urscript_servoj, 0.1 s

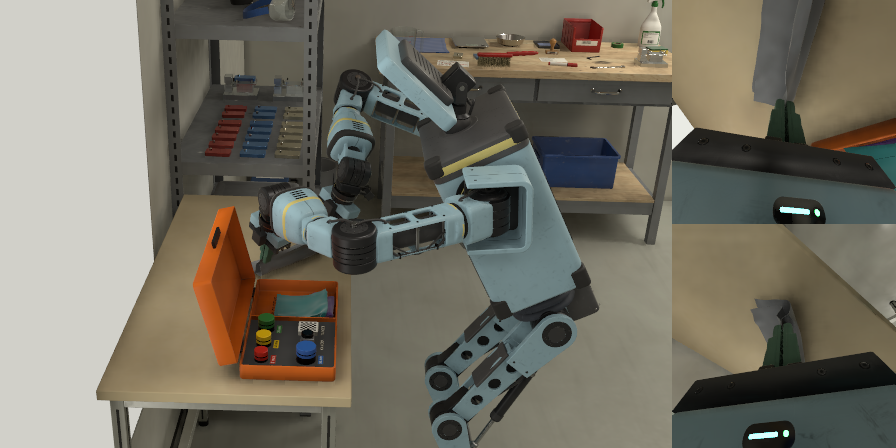R joints 139 15 -115 120 -100 77 57, 440 -66 56, 35 -16 -92, -67 65 -36, 1. L joints 113 32 -87 90 -92 68 -78, 585 86 55, 17 -35 -92, -66 65 -36, 2. Torso joints 393. Base. Camera 379 2057 1052, 1 -91 -41, -100 -3 3
servoj([2.4270, 0.2630, -2.0090, 2.0914, -1.7405, 1.3437, 0.9969]) # right
rq_move(252) # right
servoj([1.9664, 0.5579, -1.5161, 1.5765, -1.6043, 1.1857, -1.3650]) # left
rq_move(251) # left
set_torso([0.393])
set_base([0.000, 0.000, 0.0000])

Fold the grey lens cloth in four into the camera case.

servoj([2.4101, 0.1953, -2.0317, 2.1034, -1.7861, 1.3639, 1.0856]) # right
rq_move(255) # right
servoj([1.9318, 0.6201, -1.5210, 1.6547, -1.6456, 1.1280, -1.3492]) # left
rq_move(255) # left
